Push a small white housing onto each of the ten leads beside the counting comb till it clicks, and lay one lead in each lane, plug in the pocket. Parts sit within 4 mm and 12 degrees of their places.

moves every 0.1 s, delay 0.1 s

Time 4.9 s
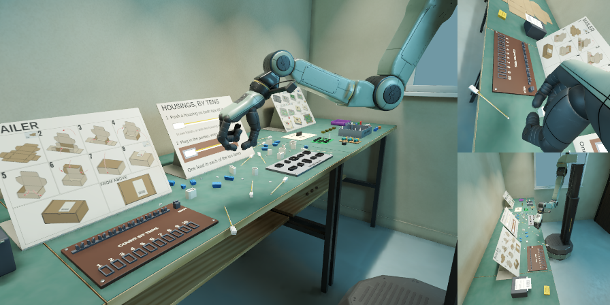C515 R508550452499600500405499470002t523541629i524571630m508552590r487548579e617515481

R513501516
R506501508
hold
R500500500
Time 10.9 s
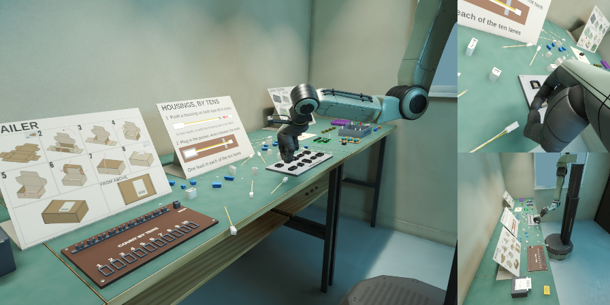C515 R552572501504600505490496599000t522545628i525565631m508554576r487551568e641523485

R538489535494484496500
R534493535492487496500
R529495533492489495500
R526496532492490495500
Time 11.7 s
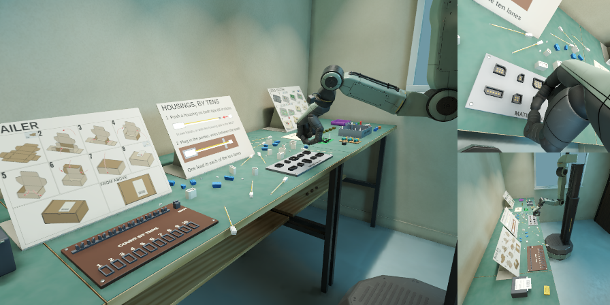C515 R579566525516598487454519587000t522545628i525565631m508554576r486552568e668525486

R521494532495493498500
R520492532495493499500
R519490533495493501500
R517489534495494502500
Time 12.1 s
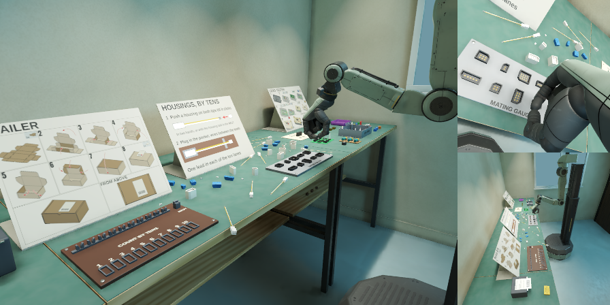C515 R591563540522595479444530577000t522545628i525565631m508554576r486552568e666525484

R516489535495495503500
R516488536495495504500
R517487538494495505500
R518487538494495506500
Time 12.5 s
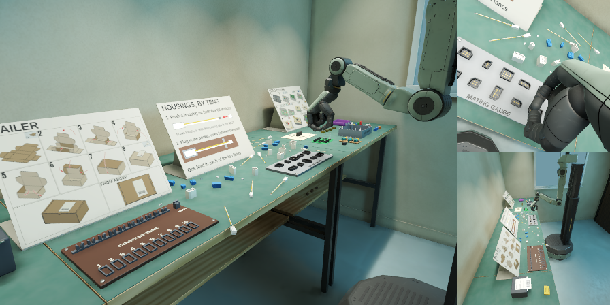C515 R599558555518594472435533569000t522545628i525565631m508554576r486552568e659525489

R525493528496493507500
R534501515498491509500
R539507504500491511500
R540513491503492511500
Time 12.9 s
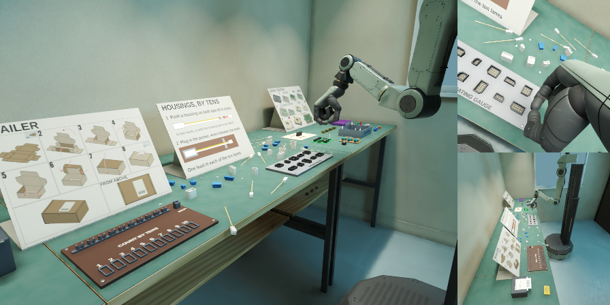C515 R610555567510594468424528559000t522545628i525565631m508554576r486552568e657525496

R539519479505492510500
R536521473505492510500
R533520473504493509500
R532520474504494507500
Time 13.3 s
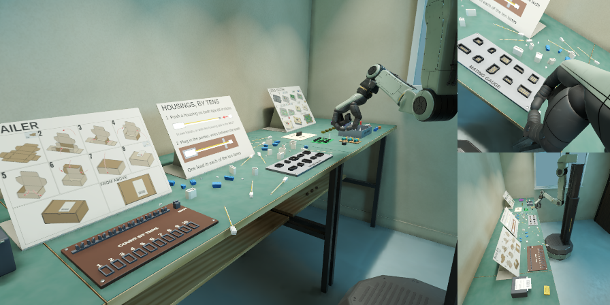C515 R625561561498596473415513551000t522545628i525565631m508554576r486552568e660525480

R531520468506493504500
R530520459509493500500
R525518454510494497500
R520516454511494494500
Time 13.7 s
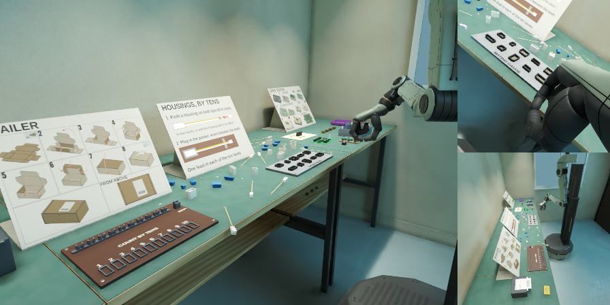C515 R640571545491598485409498542000t522545628i525565631m508554576r486552568e653522463

R515513462509495493500
R511509473506497494500
R508506485504498496500
R504502494
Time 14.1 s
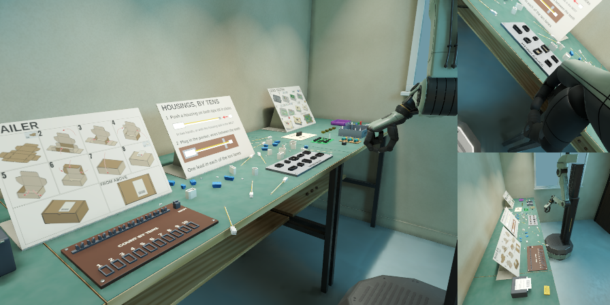C515 R646576529498600499407499536000t522545628i525565631m508554576r486552568e639514448

hold
hold
hold
B505500500
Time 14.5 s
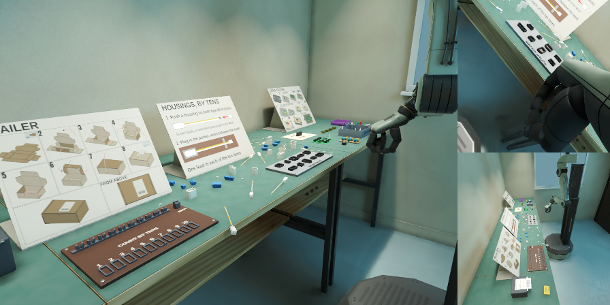C515 R647577528500600500406500535000t522545628i525565631m508554576r486552568e637513447

B516500500
B529500500
B539500500
B542500500
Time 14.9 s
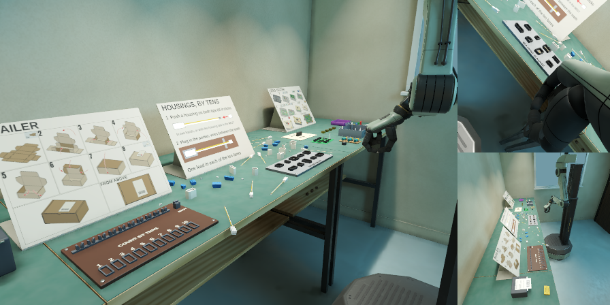C515 R643577532500600500406499535000t522545628i525565631m508554576r486552568e632513451

B538500500
Rt501505498i502494496 B527500500
B512500500
B502500502
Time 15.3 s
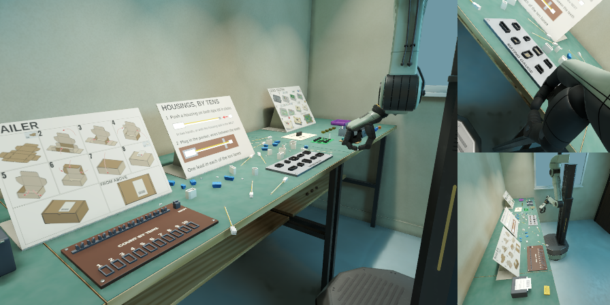C515 R630577544500600500406501535000t523545628i525565631m508554576r486552568e620513462

B500500506
B500500511
B500500516
Rt500507497i499498500 B500500520
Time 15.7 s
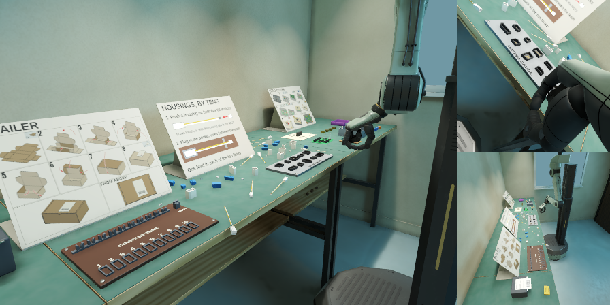C515 R630577543500600500406500533000t523545630i527562628m508554576r486552568e620513462

R500500499 B500500525
B500500529
B500500533
B500500537
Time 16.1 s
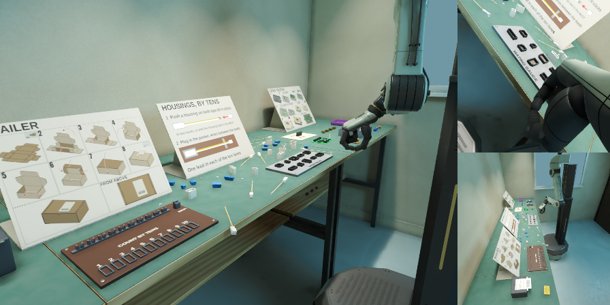C515 R626577541500600500403500526000t522545630i526562628m508554576r486552568e622513459

B500500542
Rt502507495 B500500545
B500500548
R500500500 B500500552
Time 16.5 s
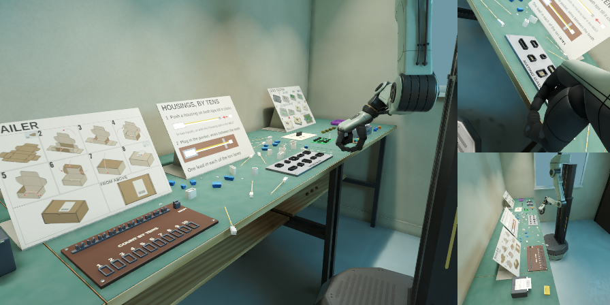C515 R619577536500600500401500514000t522545630i526562628m508554576r486552568e627513455

B500500555
B500500557
Ri500499501 B500500560
B500500562
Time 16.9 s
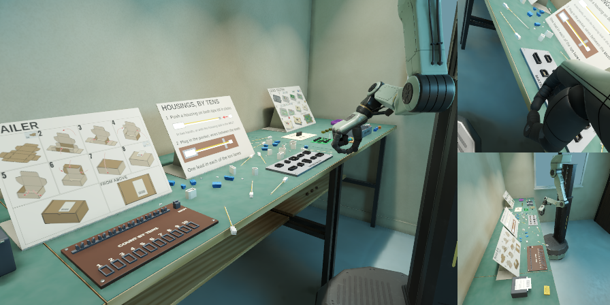C515 R612577529500600500400500497000t522545630i526562628m508554576r486552568e633513450

B500500564
B500500566
B500500568
B500500568
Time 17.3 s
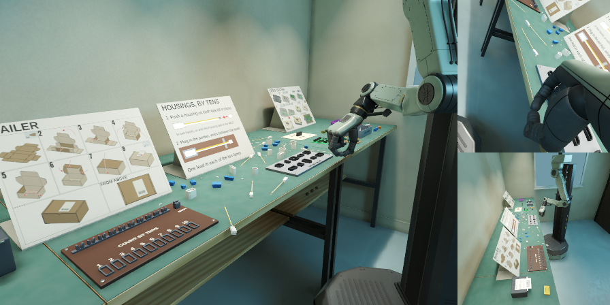C515 R606577520500600500403500477000t522545630i526562628m508554576r486552568e642513446

B500500569
Ri500500502 B500500570
B500500570
B500500569
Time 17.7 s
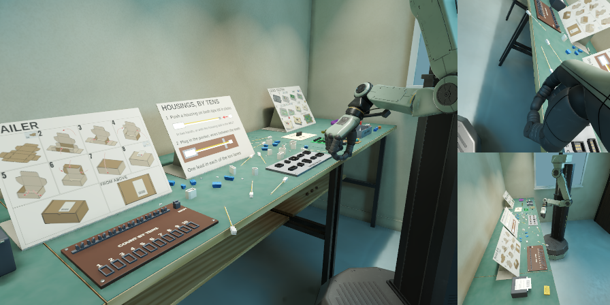C515 R601577509500600500409500459000t522545630i526562628m508554576r486552568e652513444

Rt502508494 B500500569
B500500569
Rt502508496i501494497 B500500567
Rt501505499 B500500565
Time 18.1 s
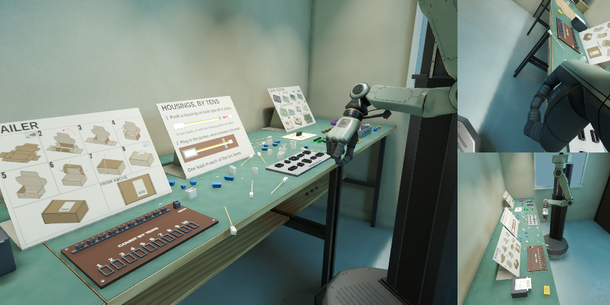C515 R598577495500600500421500438000t523548626i525566633m508554576r486552568e662513444

Rt499502501i501492495 B500500564
B500500562
B500500560
B500500558
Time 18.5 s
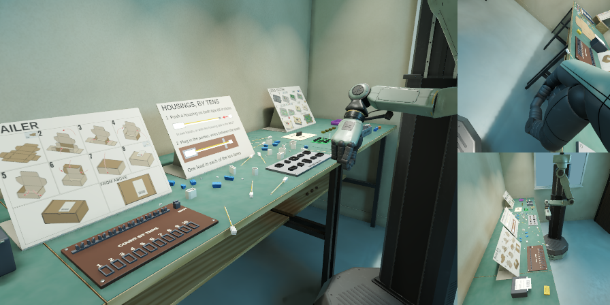C515 R599577484500600500435500424000t523551625i524566633m508554576r486552568e671513446

B500500555
B500500551
B500500548
B500500545
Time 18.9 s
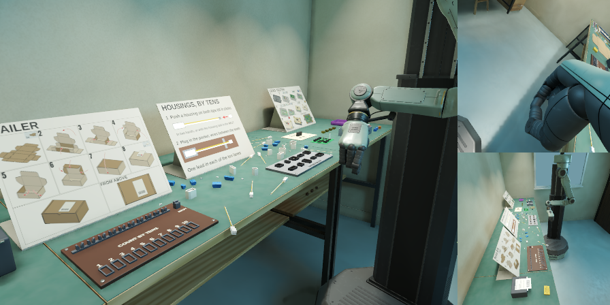C515 R601577474500600500449500414000t523551625i524566633m508554576r486552568e678513449

B500500541
B500500537
B500500533
B500500528
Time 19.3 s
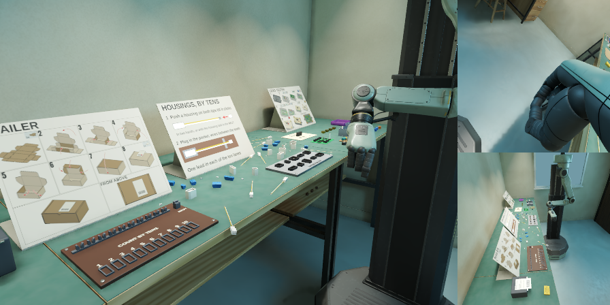C515 R603577466500600500460500408000t523551625i524566633m508554576r486552568e684513452

B500500524
B500500520
B500500516
B500500511
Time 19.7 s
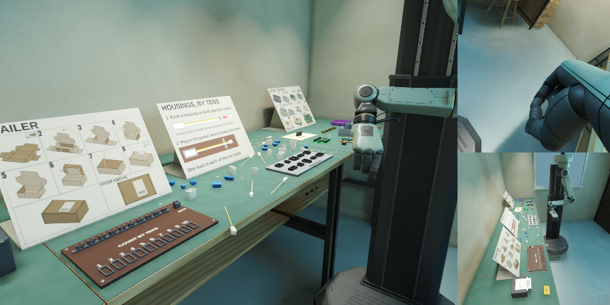C515 R605577462500600500468500405000t523551625i524566633m508554576r486552568e687513454

B500500506
B501500502
B506500500
B513500499
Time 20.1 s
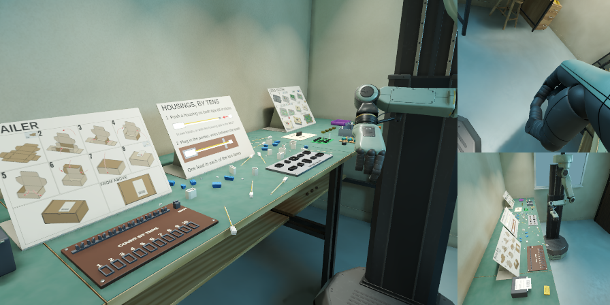C515 R606577461500600500470500405000t523551625i524566633m508554576r486552568e687513455

B520500499
B528500499
B535500500
B541500500
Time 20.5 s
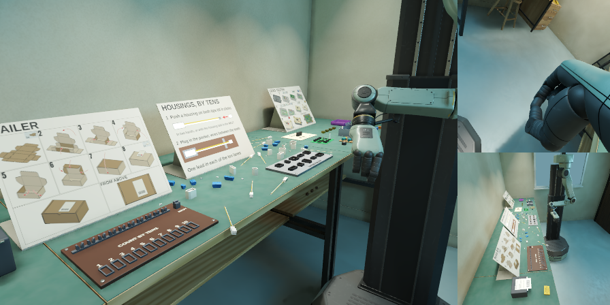C515 R601577455500600500470500405000t523551625i524566633m508554576r486552568e682513448

B546500500
B551500499
B555500499
B558500500
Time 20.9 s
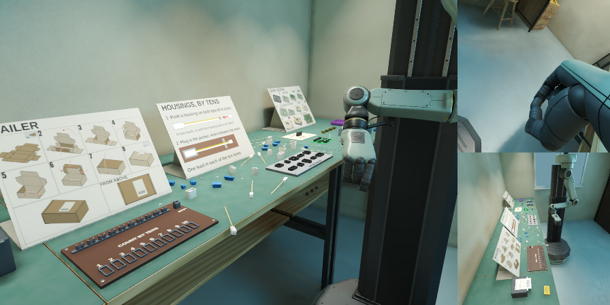C515 R588577439500600500470500405000t523551625i524566633m508554576r486552568e669513432

B560500500
B562500500
B562500500
B561500500
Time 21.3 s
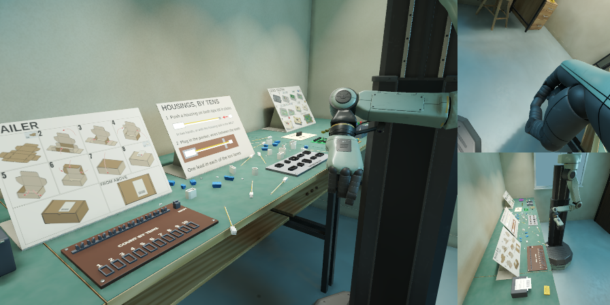C515 R570577419500600500470500405000t523551625i524566633m508554576r486552568e652513412

B559500499
B557500499
B554500500
B549500500
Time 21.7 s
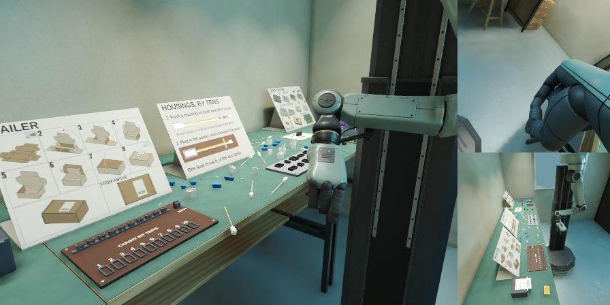C515 R553577398500600500469500405000t523551625i524566633m508554576r486552568e634513392

B544500500
B539500500
B532500500
B525500500
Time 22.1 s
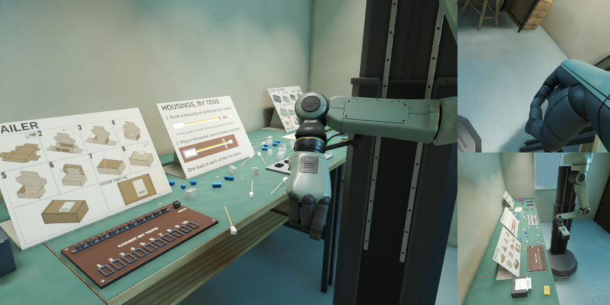C515 R540577383500600500470500405000t523551625i524566633m508554576r486552568e622513376

B518500500
B511500500
hold
hold
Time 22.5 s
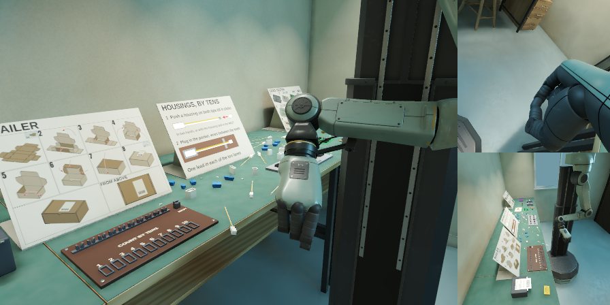C515 R534577376500600500470500405000t523551625i524566633m508554576r486552568e616513370

R491500510500502500500
R480500519500504500500
R471501526500506500500
R465501532500507500500
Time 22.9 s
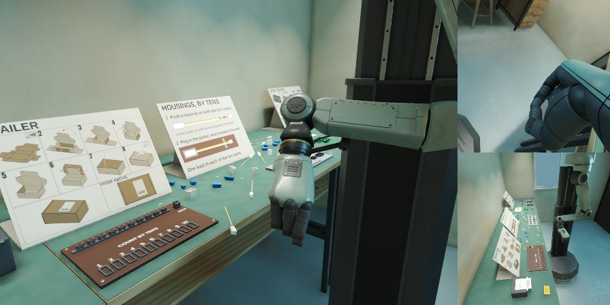C515 R531577381500600500467500406000t523551625i524566633m508554576r486552568e611515370

R461501537500508500500
R459501539500509500500
R459501540501509500500
R458501540501508500500
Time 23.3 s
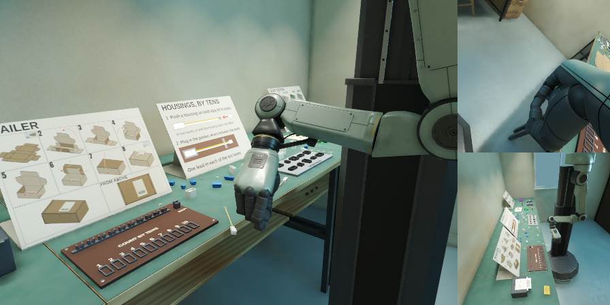C515 R514578397500600499455499411000t523551625i524566633m508554576r486552568e593522376

R458501539501508500500
R458501539501509500500
R459501539500509500500
R459500540500509501500
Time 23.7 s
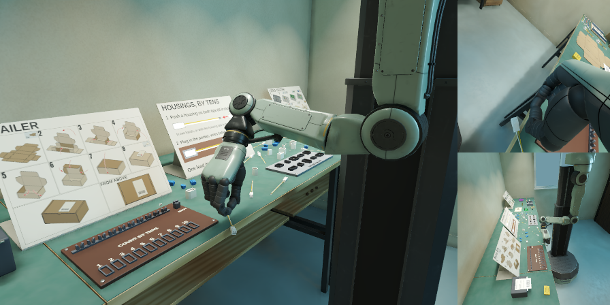C515 R496578415501600500444500417000t523551625i524566633m508554576r486552568e575525389

R458500540501509501500
R458501539501509501500
R459501539501509501500
R460501538501508501500
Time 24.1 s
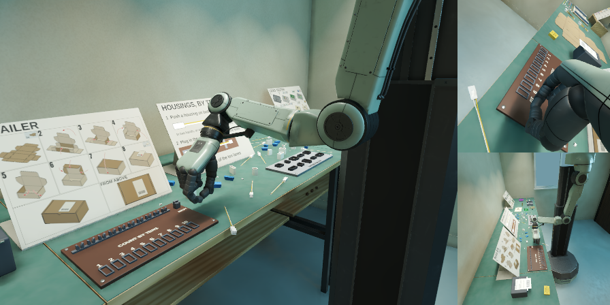C515 R478579434500600499433499425000t523551625i524566633m508554576r486552568e559523404

R464501534501507501500
R469501529501507501500
R478503521501505501500
R486505513501503501500
